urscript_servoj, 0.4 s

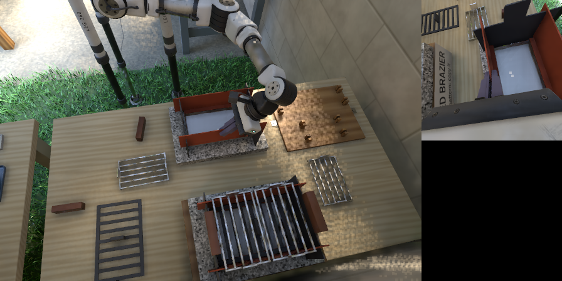R joints -80 83 81 76 61 99 90, 688 279 123, 0 -62 -79, -100 0 0, 3. Torso joints 633. Base. Camera 1037 148 824, -42 11 -90, 19 98 3
servoj([-1.4002, 1.4424, 1.4105, 1.3199, 1.0626, 1.7288, 1.5676])
rq_move(248)
set_torso([0.633])
set_base([0.000, 0.000, 0.0000])

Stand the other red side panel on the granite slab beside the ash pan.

servoj([-1.4034, 1.4284, 1.4187, 1.3223, 1.0731, 1.7196, 1.5741])
rq_move(255)
set_base([0.000, 0.000, -0.0004])
